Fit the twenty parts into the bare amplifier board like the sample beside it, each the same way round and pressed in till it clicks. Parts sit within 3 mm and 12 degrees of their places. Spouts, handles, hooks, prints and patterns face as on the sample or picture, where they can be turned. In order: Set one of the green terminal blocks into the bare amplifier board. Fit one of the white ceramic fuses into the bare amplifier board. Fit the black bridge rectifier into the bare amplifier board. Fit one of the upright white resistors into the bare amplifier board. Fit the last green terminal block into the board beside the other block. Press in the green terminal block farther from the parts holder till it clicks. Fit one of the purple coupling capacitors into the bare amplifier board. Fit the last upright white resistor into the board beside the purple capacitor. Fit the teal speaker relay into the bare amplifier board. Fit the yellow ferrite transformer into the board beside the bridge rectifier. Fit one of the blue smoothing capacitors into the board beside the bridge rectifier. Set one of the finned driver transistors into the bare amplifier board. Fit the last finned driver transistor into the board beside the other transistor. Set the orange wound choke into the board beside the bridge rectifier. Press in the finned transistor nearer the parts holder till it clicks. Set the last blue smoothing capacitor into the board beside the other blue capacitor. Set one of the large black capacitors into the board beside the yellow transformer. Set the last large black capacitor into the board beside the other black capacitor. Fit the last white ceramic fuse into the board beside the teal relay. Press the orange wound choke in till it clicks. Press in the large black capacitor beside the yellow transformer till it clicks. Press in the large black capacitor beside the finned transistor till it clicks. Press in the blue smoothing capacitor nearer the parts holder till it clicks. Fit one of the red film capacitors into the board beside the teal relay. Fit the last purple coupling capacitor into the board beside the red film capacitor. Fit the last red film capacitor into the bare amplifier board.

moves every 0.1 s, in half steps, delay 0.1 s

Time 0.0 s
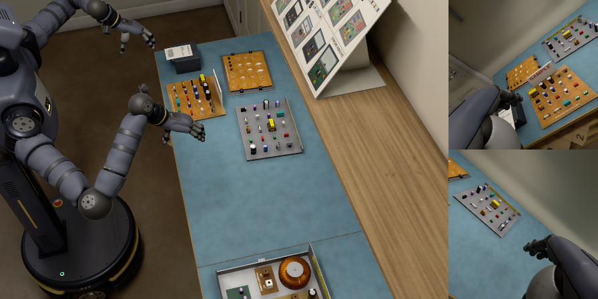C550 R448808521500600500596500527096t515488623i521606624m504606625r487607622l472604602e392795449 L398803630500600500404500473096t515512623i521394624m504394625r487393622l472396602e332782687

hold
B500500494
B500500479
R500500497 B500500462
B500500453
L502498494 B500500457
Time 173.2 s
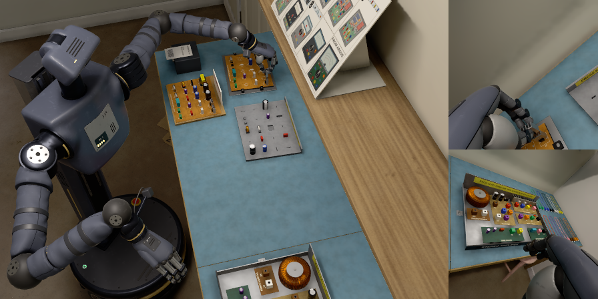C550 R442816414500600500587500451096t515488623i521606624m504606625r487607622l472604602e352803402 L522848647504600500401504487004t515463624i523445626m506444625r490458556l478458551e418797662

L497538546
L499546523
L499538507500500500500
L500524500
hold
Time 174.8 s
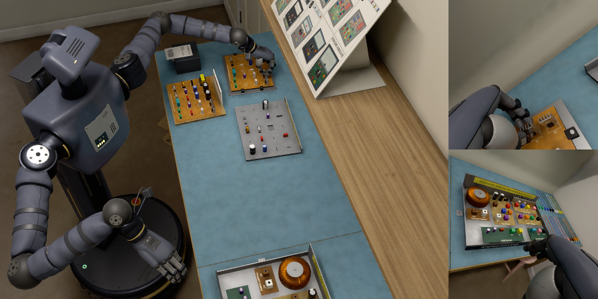C550 R442816414500600500587500451096t515488623i521606624m504606625r487607622l472604602e352803402 L521861656503600498402502479004t515463624i523445626m506444625r490458556l478458551e418798662

hold
hold
hold
L499512502t505473488i497515493m499513493r500499500
L497518503t505472488i497516493
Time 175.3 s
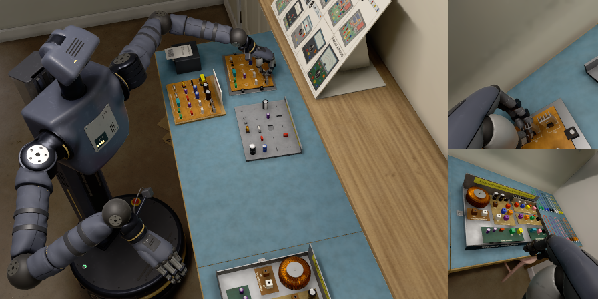C550 R442816414500600500587500451096t515488623i521606624m504606625r487607622l472604602e352803402 L521861656503600498402503479004t515463624i523445626m506444625r490458556l478458551e418798662

L495524503
L496530505m499513493
L496534505t504471487m499512494
L493536505e501510498
hold
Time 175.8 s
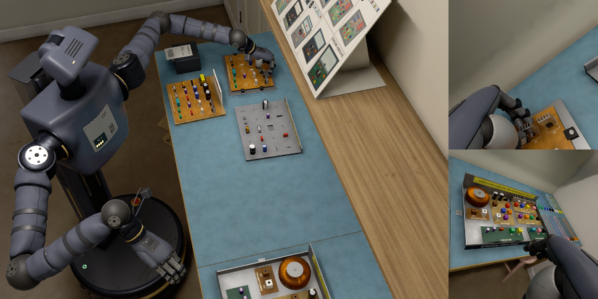C550 R441816414500600500587500451096t515488623i521606624m504606625r487607622l472604602e352803402 L521862655505600498402505479003t514463624i524445626m506444624r490457556l478458551e418797661

L495536506
hold
hold
L497524503
L499516502
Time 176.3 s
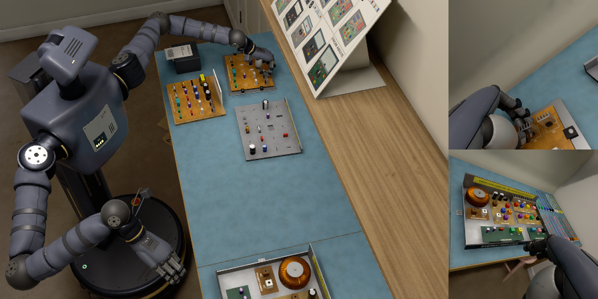C550 R441816414500600500587500451096t515488623i521606624m504606625r487607622l472604602e352803402 L521862656505600498402504479003t514462624i525445626m506443624r490457556l478458551e418799661

L499510502
L499506502t503478491i497512495m500510495
Lt501492498i499504499m500504499
Lt500501500i500499500m500499500
Lt500502500i500498500m499498500
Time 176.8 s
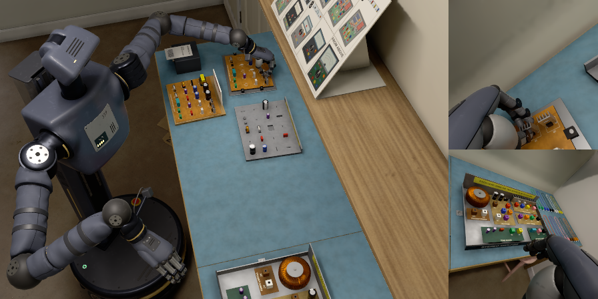C550 R442816414500600500587500451096t515488623i521606624m504606625r487607622l472604602e352803402 L521862656503600498402503479005t514464624i525445626m506443625r490457556l478458551e418798661

Lt500503500i500497500m499497500
Lt500504500i500496500m500496500
hold
Lt500503500m500500499
Lm500501500
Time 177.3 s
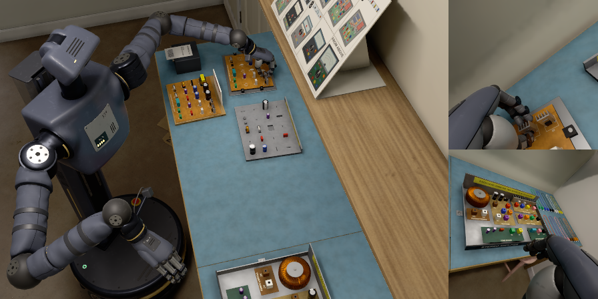C550 R442816414500600500587500451096t515488623i521606624m504606625r487607622l472604602e352803402 L521863656503600498402502479014t514468624i525440626m506438625r490457556l478458551e418798661

Lt501500500i499498500r500501502l500501501
Lm500499501r500502506l500502505
L500498500r500501504l500501504
L500496500r500503504l501501506
L500488500i500500499r500502504
L498476496l501501504
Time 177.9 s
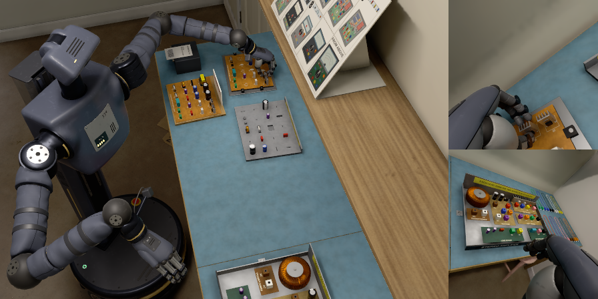C550 R442816414500600500587500451096t515488623i521606624m504606625r487607622l472604602e352803402 L521862656503600498402503479015t514468624i524438626m506438625r490459561l478460555e418798661

L495462482l500500502
L489454467t500503500i500497500m501497500r500499502
L485466442502502501500
L479484418e497504500
L475494401m500499500e504506498
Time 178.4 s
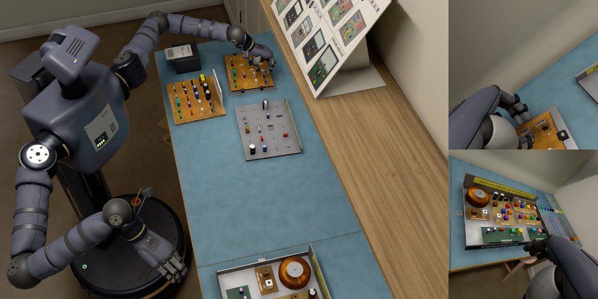C550 R442816414500600500587500451096t515488623i521606624m504606625r487607622l472604602e352803402 L519853648503600499402502479019t514470624i524436625m506436625r490460565l478461559e415798662

L473498394500502503500e513500498
L471500390t501500500e525492495
L470500389e532490494
L471500390500502503500e543488490
L471500390e556482485
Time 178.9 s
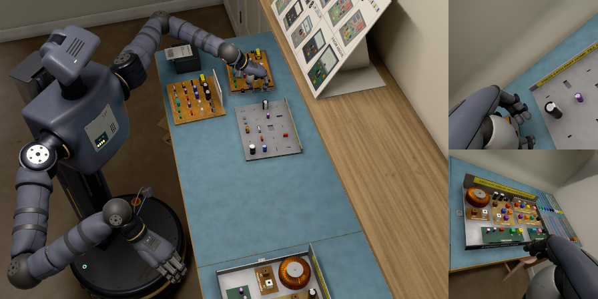C550 R442816414500600500587500451096t515488623i521606624m504606625r487607622l472604602e352803402 L511853619502600499402501480021t515471624i524435625m506435625r490460566l478461559e420797661

L471502390e567478478
L471506393500502503500e572478472
L473514403
L479522418500502500500
L485524442
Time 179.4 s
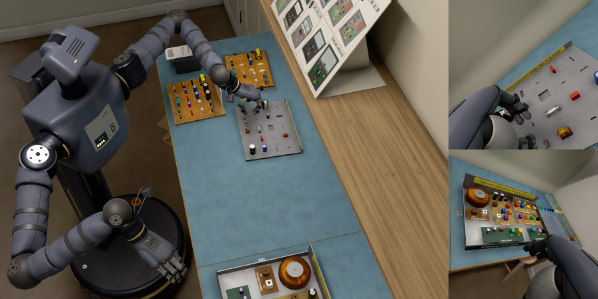C550 R442816414500600500587500451096t515488623i521606624m504606625r487607622l472604602e352803402 L503854589500600500402500482021t515471624i524435625m506435625r490460566l478461559e438791654

L491516465
L496508486
hold
L500500500
L500500500
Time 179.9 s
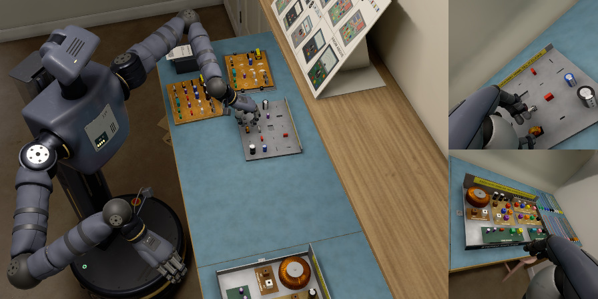C550 R442816414500600500587500451096t515488623i521606624m504606625r487607622l472604602e352803402 L501858580500600500402500483021t515471624i524435625m506435625r490460566l478461559e447789649

L500502500
L499508502
L499516502
L500520500
L500520500
L500516500
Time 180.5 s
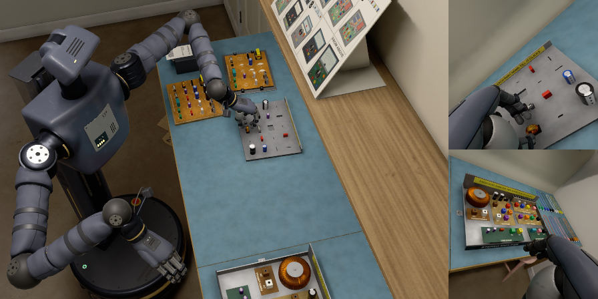C550 R442816414500600500587500451096t515488623i521606624m504606625r487607622l472604602e352803402 L501861581500600500402500482021t515471624i524435625m506435625r490460566l478461559e448789649

L500510500t500497500i500504500m500504500
Lt500496500m500505500
Lt500496500i500504500m500505500
Lt500496500i500505500m500505500
Lt500496500m500505500
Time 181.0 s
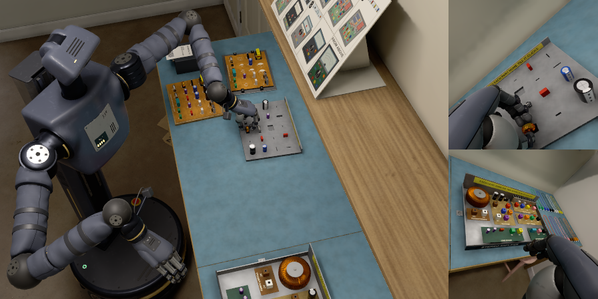C550 R442816414500600500587500451096t515488623i521606624m504606625r487607622l472604602e352803402 L501863581500600500402500483013t515468624i524439625m506440625r490460566l478461559e448789648

Li500505500m500505500
Lt500501500i500505500m500501500
Lt500497499i499501499m500502499
Lt501489496i499504498m499505497r500500498l501500499
Lt502481493i498506497m499508496r500500497l501500497
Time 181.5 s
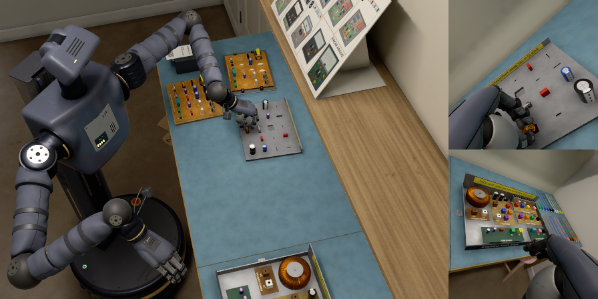C550 R442816414500600500587500451096t515488623i521606624m504606625r487607622l472604602e352803402 L501863581500600500402500483008t515467624i524444626m507443626r490460566l478461559e448789648

L500498500t502480493i498508497m499509496
L498492499i498509497r500500497
L498484499r500500497l501500498
L499476502m500510495l501499498
L501466508r500500497l500499498
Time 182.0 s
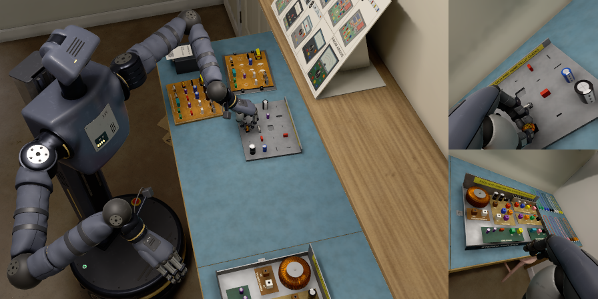C550 R442816414500600500587500451096t515488623i521606624m504606625r487607622l472604602e352803402 L501862581500600500402500483005t515464624i524443625m506444625r490460562l479461556e448789649

L499446528
L496430550r500499497l500500498
L494422577
L494426598r500499498l500499498
L492446610
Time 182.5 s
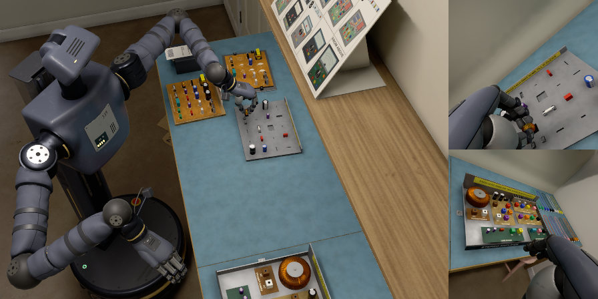C550 R442816414500600500587500451096t515488623i521606624m504606625r487607622l472604602e352803402 L500846591500600500402500483005t516464624i524443625m507444625r490459558l479460553e433793657

L494468614502502501500
L495486615r499499499l500499499
L494498617e420528507
L493502618500500500500e425524504
L494500617r500498499e439518500
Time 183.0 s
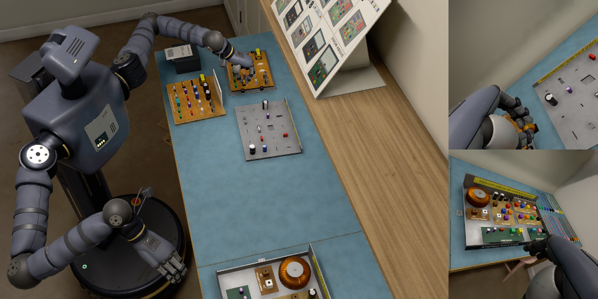C550 R442816414500600500587500451096t515488623i521606624m504606625r487607622l472604602e352803402 L498837623499600500401500483005t516464624i524443625m507444625r490458556l478458551e407801663

L492500615e452514498
L494500614e463510497
L492502615500502500500e473506498
L492508615e481508497
L492524615e491508498
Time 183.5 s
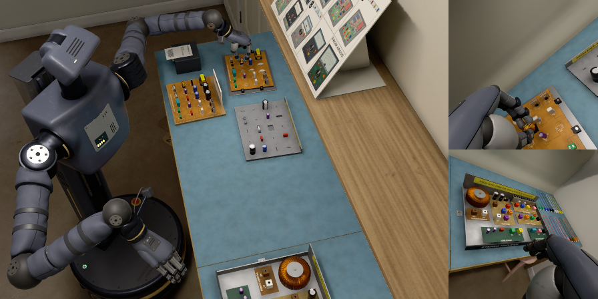C550 R442816414500600500587500451096t515488623i521606624m504606625r487607622l472604602e352803402 L496838655500600499401499484005t516464624i524443625m507444625r490457555l478458551e394804662

L495538612e498506499
L493554600503500500500e504512498
L494562580e508518497
L497562553
L499558528
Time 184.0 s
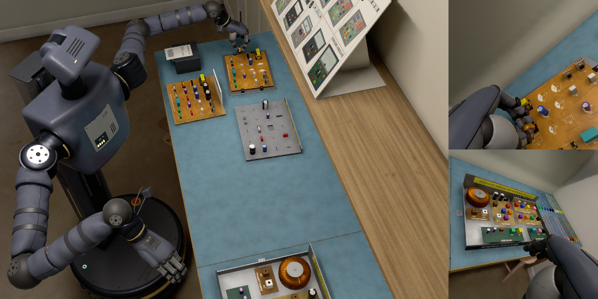C550 R442816414500600500587500451096t515488623i521606624m504606625r487607622l472604602e352803402 L494849684499600499401499484005t516464624i524443625m507444625r490457555l478458551e394808662

L499544513
L500526503
L498512499
hold
hold
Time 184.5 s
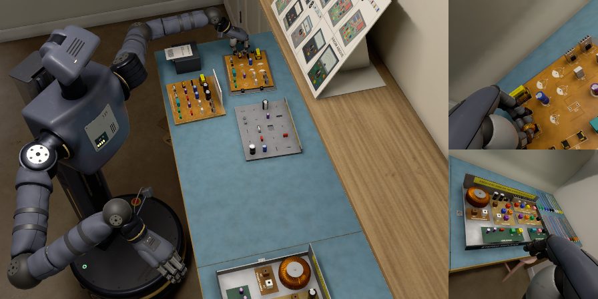C550 R442816414500600500587500451096t515488623i521606624m504606625r487607622l472604602e352803402 L494860688500600500401500484005t516464624i524443625m507444625r490457555l478458551e395810661

hold
L500500500501506498500t501483494m498510495
L502502501501512496500
L502506501
L500508500500502500500
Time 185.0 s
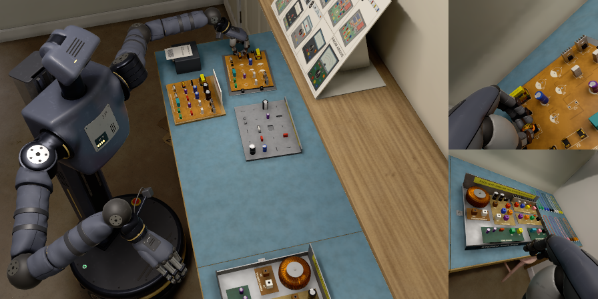C550 R442816414500600500587500451096t515488623i521606624m504606625r487607622l472604602e352803402 L495860688502600501401502489005t515464624i524443625m506444625r490457555l478458551e395811661

L501508498
L501506498
hold
hold
L500500500
hold
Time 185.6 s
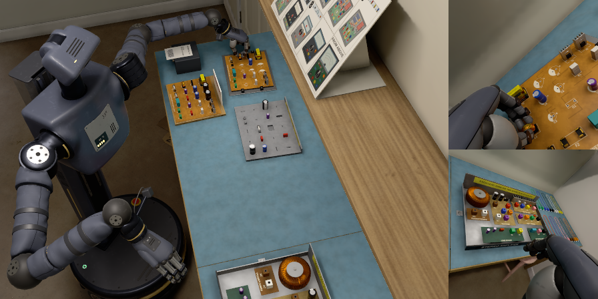C550 R442816414500600500587500451096t515488623i521606624m504606625r487607622l472604602e352803402 L495862688501600501401501490005t515464624i524443625m506444625r490457555l478458551e395811661

L500502500t501479492i498510496m500511495
L500508500t502473488i497513494m499513493
L497516500i497514494m499514493
L497524500t503472487i498514494m499514492
L499532502
L499538502t504471487
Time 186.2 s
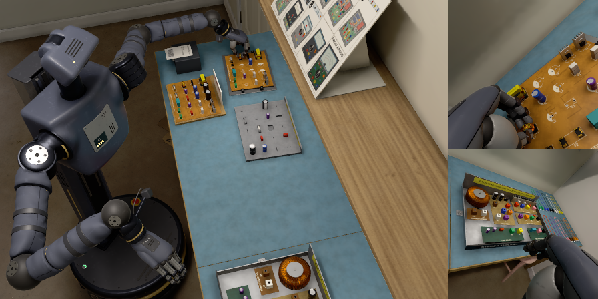C550 R441816414500600500587500451096t515488623i521606624m504606625r487607622l472604602e352803402 L495863688503600501401503489004t515464623i524444625m508445624r490457555l478458551e395812661

L496540502
L495528503
hold
hold
L497528503
L497526503
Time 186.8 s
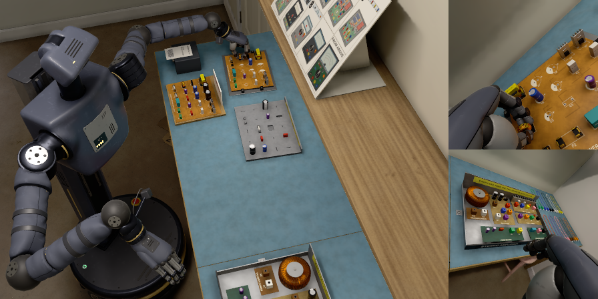C550 R441816414500600500587500451096t515488623i521606624m504606625r487607622l472604602e352803402 L495865688503600501401503490004t514465624i525446624m509445624r490457555l478458551e395813660

L497520503
L499514502
L499508502
L499506502t503477491i497509496m497511495e501506498
L500506500t501492498i499503499m499504499
Lt500501500i500499500m500499500
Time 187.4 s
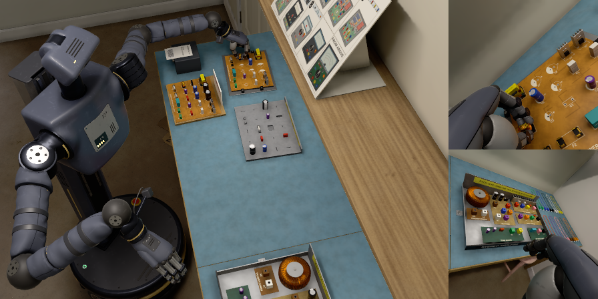C550 R442816414500600500587500451096t515488623i521606624m504606625r487607622l472604602e352803402 L495864688502600501401502490004t514465624i524445624m509445624r490457555l478458551e395813660

Lt500502500i501498500m500498500
Lt500503500i501497500m501497500
Lt500503500i500496500m501496500
Li500497500m501495500
L500504500t500501500
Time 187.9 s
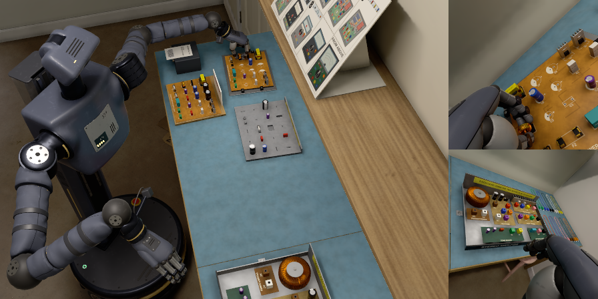C550 R442816414500600500587500451096t515488623i521606624m504606625r487607622l472604602e352803402 L495865688502600501401502490010t514469624i525442625m509444623r490457555l478458551e395813660

Lm501494501
hold
L503500500m501494502
L503492500
L503478500m501494503
